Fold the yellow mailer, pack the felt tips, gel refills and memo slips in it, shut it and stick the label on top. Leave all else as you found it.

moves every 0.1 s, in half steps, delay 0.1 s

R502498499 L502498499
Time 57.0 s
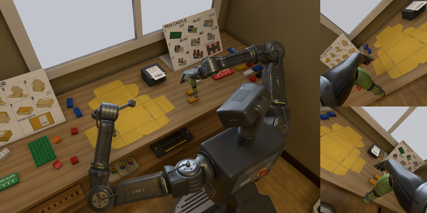C548 R534716478500600500448500586096t515488623i521606624m504606625r487607622l472604602e620667482 L443720425500600501552500414096t515512623i521394624m504394625r487393622l472396602e449718343

R502494499 L502494499
R503486501e500488500 L502486499e500488500
R503474501e500474500 L503472501e499474498
R504462501e500462500 L504462501e499462498
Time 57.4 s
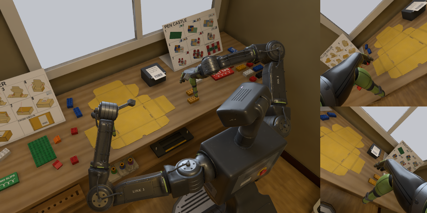C548 R534714478500600500448500586096t515488623i521606624m504606625r487607622l472604602e620666482 L443718425501600500552500414096t515512623i521394624m504394625r487393622l472396602e449717344

R504454499e500458500 L504452499e501458502
R502446499e499454498 L502444499e498456507
R502450499e499456498 L502448499e499456504
R502456499e500458500 L502456499e500458500
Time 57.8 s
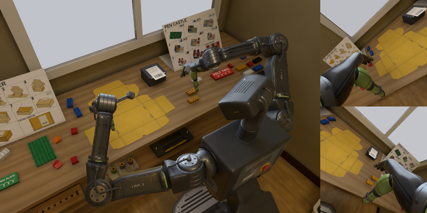C548 R534704478500600500448500586096t515488623i521606624m504606625r487607622l472604602e620658482 L443708425501600501552500414096t515512623i521394624m504394625r487393622l472396602e449708344

R504458499e498460501 L502458499e499460498
R504456499e500458500 L504456501e500458500
R504456499e500458500 L504454501e500458500
R502456499e500458500 L504454499e500458500
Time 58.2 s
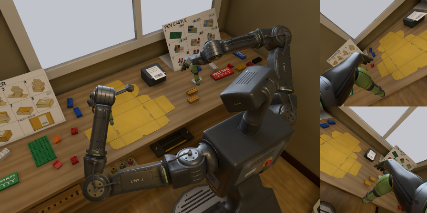C548 R534694478500600500448500586096t515488623i521606624m504606625r487607622l472604602e620649482 L443699425501600500552500414096t515512623i521394624m504394625r487393622l472396602e449699345

R502460499e498460501 L502458499e501460497
R502460499e498460501 L502458499e501460497
R504458499e500458500 L502458499e501460497
R504456499e500458500 L504456499e499458498
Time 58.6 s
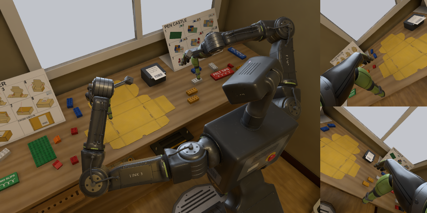C548 R534686478500600500448500586096t515488623i521606624m504606625r487607622l472604602e620640482 L443690425501600500552500414096t515512623i521394624m504394625r487393622l472396602e449690345

R504456499e500458500 L504456499e499458498
R504458499e500458500 L504456499e499458498
R504456499e500458500 L502456499e500458500
R502460499e498460501 L502460499e501460496
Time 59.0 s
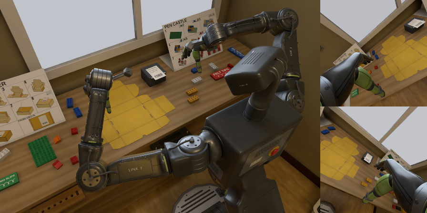C548 R534677478500600500448500586096t515488623i521606624m504606625r487607622l472604602e620631482 L443681425501600500552500414096t515512623i521394624m504394625r487393622l472396602e449681345

R502470499e499464503 L504470499e503462491
R504486499e499478503 L504484499e501476491
hold
hold
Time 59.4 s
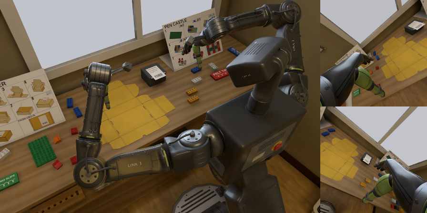C548 R534672478500600500448500586096t515488623i521606624m504606625r487607622l472604602e620623482 L443677425501600500552500414096t515512623i521394624m504394625r487393622l472396602e450674343

hold
hold
hold
B500503500
B500511501
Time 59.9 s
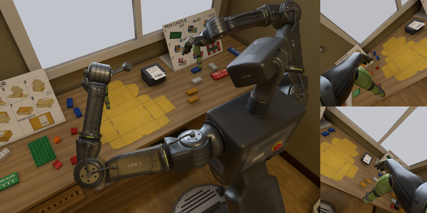C548 R534672478500600500448500586096t515488623i521606624m504606625r487607622l472604602e620623482 L443677425501600500552500414096t515512623i521394624m504394625r487393622l472396602e450674343

B499523503
B498534504
R491496491 B498543505
B497550506
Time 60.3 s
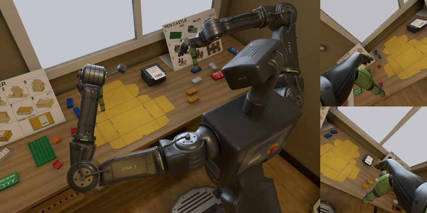C548 R527672474500600500448500585096t515488623i521606624m504606625r487607622l472604602e612623478 L437676420500600500552500415096t515512623i521394624m504394625r487393622l472396602e443674337

B497553506
B497553506
B498550506
B498544505
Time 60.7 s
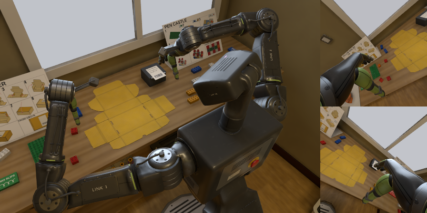C548 R505672459500600500446500584096t515488623i521606624m504606625r487607622l472604602e592623466 L416677404501600501554500416096t515512623i521394624m504394625r487393622l472396602e425674322

B498536504
B499526503
B500514501
hold
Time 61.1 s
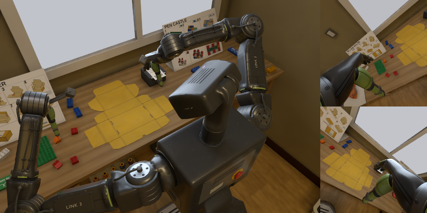C548 R491672449501600500445500584096t515488623i521606624m504606625r487607622l472604602e579624457 L402677393501600501555500416096t515512623i521394624m504394625r487393622l472396602e412674312

hold
hold
hold
hold
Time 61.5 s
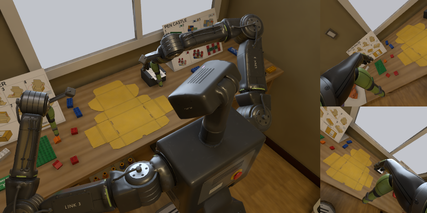C548 R492672450500600500445500584096t515488623i521606624m504606625r487607622l472604602e578624457 L403676394500600500555500416096t515512623i521394624m504394625r487393622l472396602e411674312

hold
hold
hold
hold
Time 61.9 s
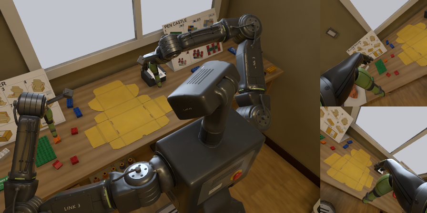C548 R490672449500600500445500584096t515488623i521606624m504606625r487607622l472604602e577623456 L402677392501600501555500417096t515512623i521394624m504394625r487393622l472396602e412674311

hold
R501498497
R496496499501498502500 L501498497
R487492504501494502500e490512508
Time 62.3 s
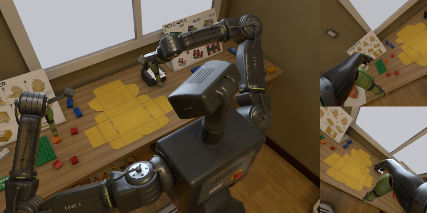C548 R491672449500600500445500584096t515488623i521606624m504606625r487607622l472604602e577623456 L402676393500600500555500416096t515512623i521394624m504394625r487393622l472396602e412674311

R476490510501490504500e484522516
R468488517502486506500e479532520
R460486524503484508500e476540523
R455486530501482508500e471550527
